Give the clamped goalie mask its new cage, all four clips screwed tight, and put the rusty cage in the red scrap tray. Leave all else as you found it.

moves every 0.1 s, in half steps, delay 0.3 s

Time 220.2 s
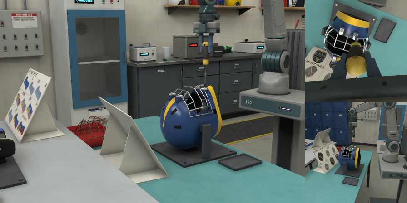C512 R558527641501600500596499471031e637447674

R501500502500384500500
R503500503500384500500
R501498502500384500500
R498498501500384500500
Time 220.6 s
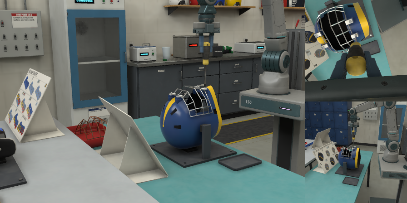C512 R558527641500600500590499544031e637447674

R498500501502384499500
R498500501502384499500
R498500501500384500500
R498500501500382500500
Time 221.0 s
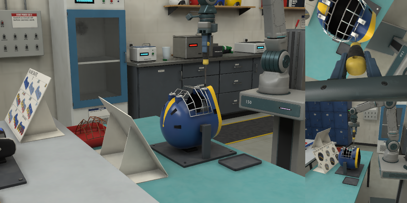C512 R558527641500600500526500597031e637447675

R500500500501382502500
R500500500501384502500
R498498501500384500500
R498498501502384499500
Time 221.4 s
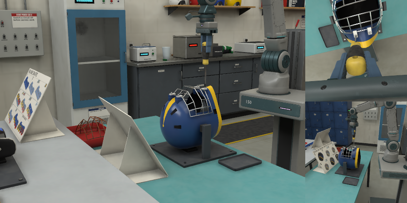C512 R558527641500600500443500582031e637447675

R499500498502384499500
R499500498500384500500
R499500498500384500500
R500500500500390500500
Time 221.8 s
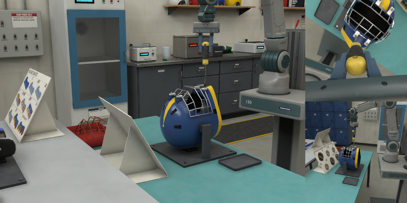C512 R557527641500600500401500512031e637447675

R500500500500430500500
R500498500500474500500
hold
R500500500
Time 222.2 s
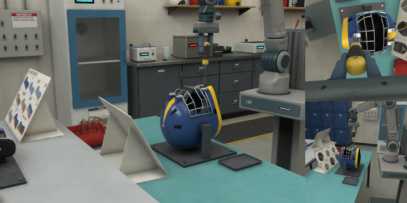C512 R557527641500600499418500443031e637447675

hold
hold
R501502502
R501510502
R500514500500508500500
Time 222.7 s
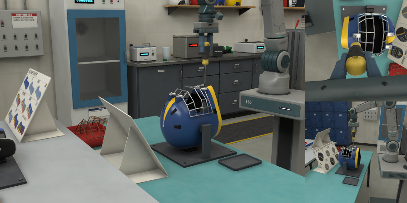C512 R557527641500600499419500442031e637447675

R500512500500546500500
R500510500500590500500
R501510502500612500500
R501510502500618500500
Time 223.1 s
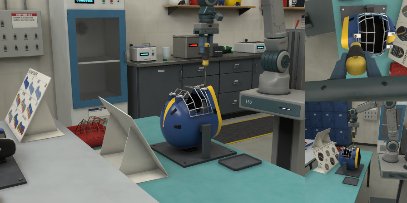C512 R557528641499600499408499461031e637447675

R501510502499618498500
R500510500499618498500
R500510500499618498500
R502510499500618500500
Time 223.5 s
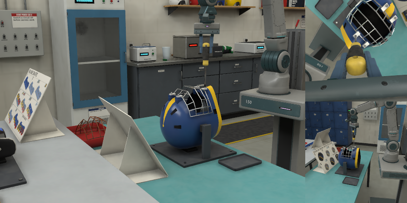C512 R558528642499600500406499534031e637447676

R502510499500618500500
R500510500499618498500
R500510500499618498500
R502510499499618498500
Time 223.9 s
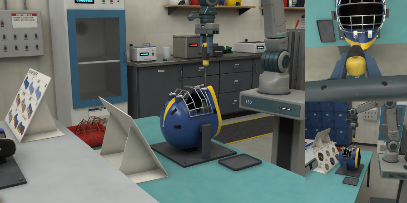C512 R558528642499600500474499597031e637447675

R500512497500618500500
R500512497499618498500
R499512498499618498500
R499512498499618498500e501502489
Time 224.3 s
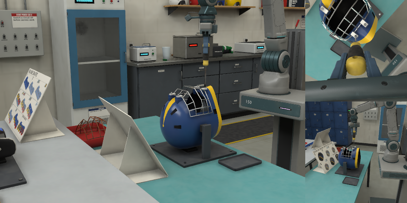C512 R558528641500600501556500583031e637447675

R500512497500618500500
R500512497500618500500
R499512498499618498500
R499512498499618498500
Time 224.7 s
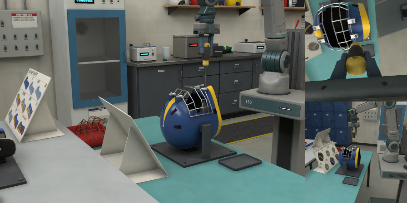C512 R558528641500600501597500522031e637447673

R499512498500618500500
R499510498500610500500
R500502500499572498500
R500494500499520498500
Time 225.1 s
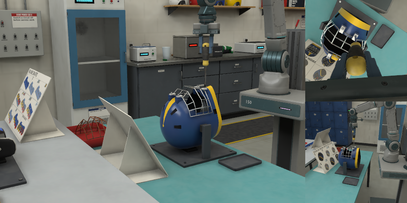C512 R558528641500600500574500433031e637447673

R502494499500458500500
R503494500500410500500
R501498502500390500500
R498498501500386500500
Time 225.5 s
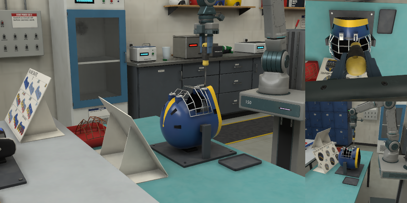C512 R558527641501600500569499428031e637447673

R500500500500384500500
R501500502500384500500
R501500502500384500500
R501498502500384500500
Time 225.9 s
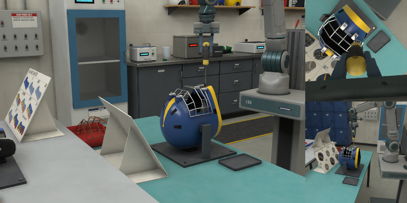C512 R558527641500600500600500503031e637447674

R501500502500384500500
R498500501502382499500
R498500501502382499500
R498500501500384500500
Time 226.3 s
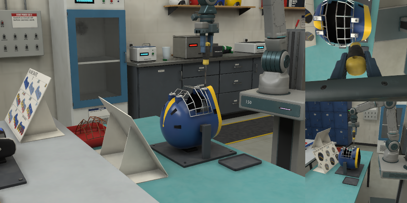C512 R558527641500600500564500577031e638447674

R500500500500384500500
R500498500501384502500
R498500501501384502500
R498500501500384500500
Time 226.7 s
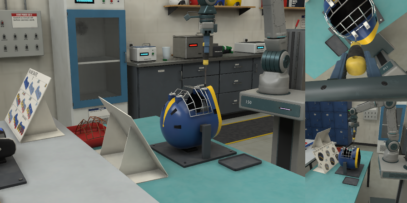C512 R558527642500600500483500599031e637447675

R498498501502384499500
R497498500502384499500
R499500498500382500500
R500500500500382500500
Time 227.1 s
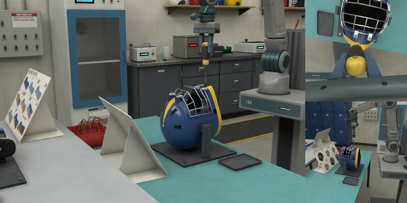C512 R558527642500600500410500543031e637447675

R500500500500384500500
R499500498500392500500
R499500498500432500500
R500500500500474500500
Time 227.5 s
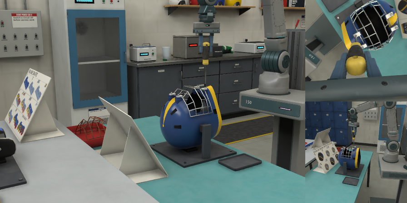C512 R557527641500600499408500460031e637447675

hold
hold
hold
hold
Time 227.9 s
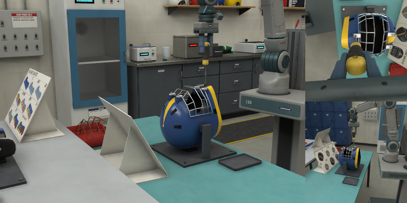C512 R557527641500600499419500442031e637447675

R500506500
R500514500500506500500
R498512501500546500500
R500508503500592500500
R500508503500614500500
R501510502500618500500
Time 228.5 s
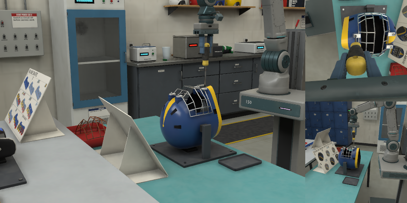C512 R557528641500600499412499453031e637447675

R501510502500620500500
R500510503500616500500
R499500498500500500500
hold
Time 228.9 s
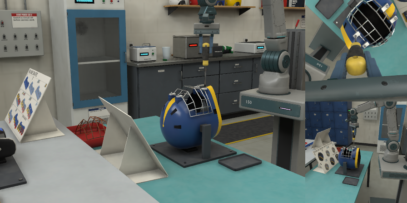C512 R558528642499600499406499533031e637447675

hold
hold
hold
hold
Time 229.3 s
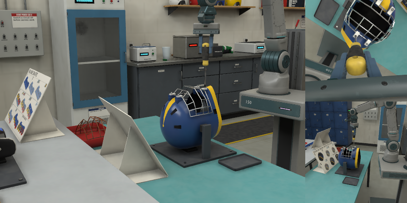C512 R558528642499600500406499533031e637447675

R498500501500508500500
R500498500500516500500
R500490500500512500500
R500482503500498500500
R495484509500458500500
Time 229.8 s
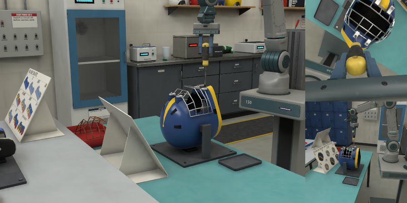C512 R557528642499600500408500540031e637447675

R488494517500418500500
R485500520500398500500
R485500520503394500500
R487498519503394500500
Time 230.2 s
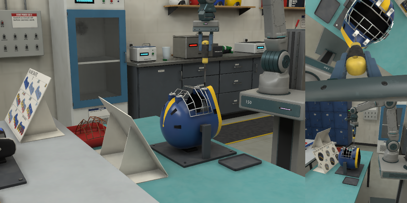C512 R556525644500600499400500501031e637447676

R488498520502394499500
R487498521500394500500
R487500521500394500500
R489500522500394500500
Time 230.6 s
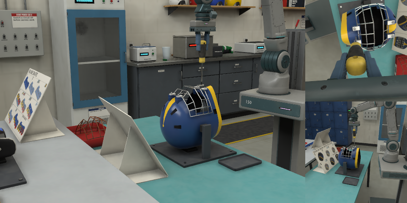C512 R553525648500600500428500431031e636447676

R490500519502400499500
R493498514500436500500
R498498504500476500500
hold
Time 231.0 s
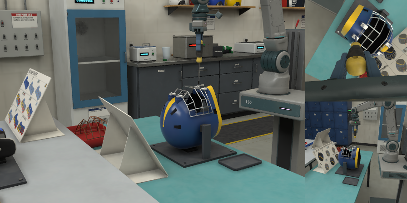C512 R551525652501600500493500400031e634447676

hold
R500502500500500500500
R500504500
R502508499
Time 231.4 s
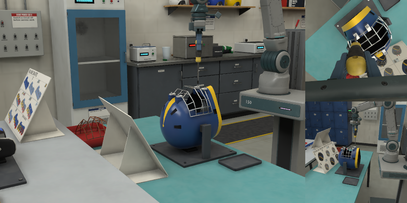C512 R551525653500600500497500400031e634447676

R502510499
R500512500
R498512501500506500500
R500508500500542500500
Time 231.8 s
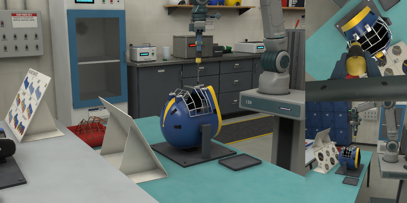C512 R551527652500600500497500400031e634447676

R499508498500584500500
R497508500500604500500
R498508501499608498500
R498506501499608498500
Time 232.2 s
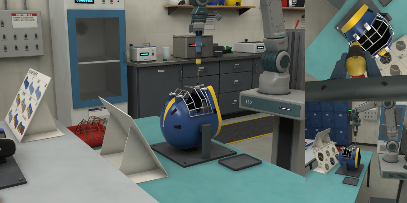C512 R551527653500600500467500405031e634447676

R498506501500608500500
R498506501500608500500
R498506501500600500500
R498506501500564500500
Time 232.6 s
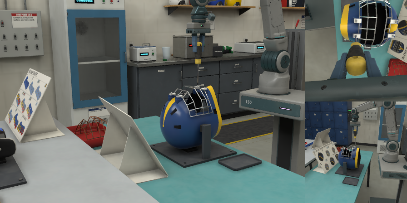C512 R550527653500600500410500456031e634447675

hold
R500506500500506500500
hold
hold
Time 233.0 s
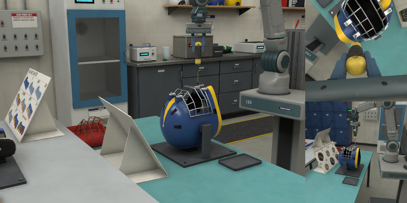C512 R550527653500600500400500502031e634447675

R500506500500546500500
R498508501500592500500
R498508501499614498500
R498508501500616500500
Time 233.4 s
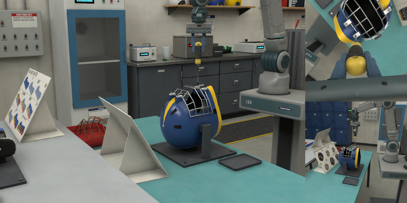C512 R550527653500600500401500515031e634447675

R500508500500616500500
R501508502498616501500
R501508502498616501500
R500508500500616500500
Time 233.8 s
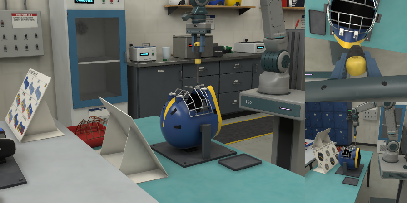C512 R551527653500600500444500583031e634447675

R500508500500616500500
R500508500500616500500
R501508502500616500500
R500508500500614500500
